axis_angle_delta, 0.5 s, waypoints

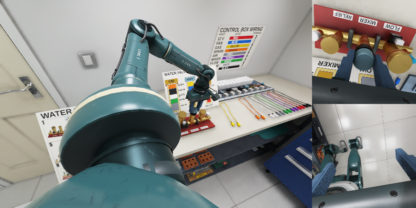R 306 -281 367, 0 0 -100, 0 -100 0, 110. L 405 444 134, 0 0 -100, -100 3 0, 34. Base. Head 71 38. Camera 55 80 533, 26 74 -62, 95 -33 0

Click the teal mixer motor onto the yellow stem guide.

right position: 0.2 0.1 0.0; rotation: -0.63 0.78 -0.01 0.1
left position: 0.1 0.0 0.5; rotation: -0.90 0.41 0.12 0.5; gripper: 2.5
